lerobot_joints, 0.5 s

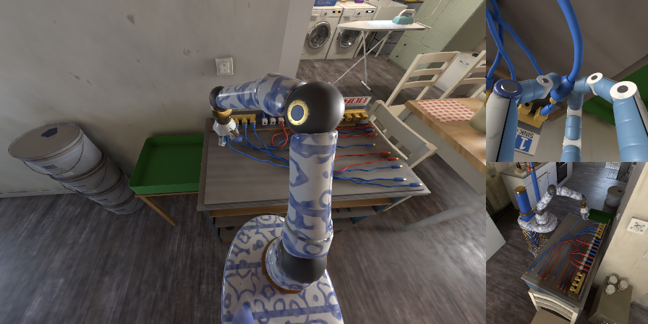R joints 5 29 38 95 -30 52 -53, 553 186 113, 23 1 -97, -11 99 -2, 12, tips 0 -16 145, 10 10 142, 1 11 140. Torso joints 495. Base. Head -4 53. Camera 13 146 651, 60 -4 -80, -7 -100 0
{"j1.pos": 5.4, "j2.pos": 29.2, "j3.pos": 38.2, "j4.pos": 95.1, "j5.pos": -29.9, "j6.pos": 52.1, "j7.pos": -52.8, "grip.pos": 8, "thumb_x.pos": 0.0, "thumb_y.pos": -15.9, "thumb_z.pos": 145.1, "index_x.pos": 10.4, "index_y.pos": 9.9, "index_z.pos": 141.7, "middle_x.pos": 0.6, "middle_y.pos": 11.1, "middle_z.pos": 139.7, "t1.pos": 495.2, "forward.pos": 0.0, "left.pos": 0.0, "turn_left.pos": 0.0, "pan.pos": -4.0, "tilt.pos": 53.0}

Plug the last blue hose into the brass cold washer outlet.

{"j1.pos": -0.3, "j2.pos": 48.3, "j3.pos": 32.9, "j4.pos": 71.3, "j5.pos": -35.0, "j6.pos": 56.5, "j7.pos": -57.3, "grip.pos": 29, "thumb_x.pos": 0.0, "thumb_y.pos": 24.0, "thumb_z.pos": 112.1, "index_x.pos": -26.0, "index_y.pos": -14.7, "index_z.pos": 100.8, "middle_x.pos": 29.0, "middle_y.pos": -16.8, "middle_z.pos": 99.9, "t1.pos": 495.2, "forward.pos": 0.0, "left.pos": 0.0, "turn_left.pos": 0.0, "pan.pos": -4.0, "tilt.pos": 53.0}
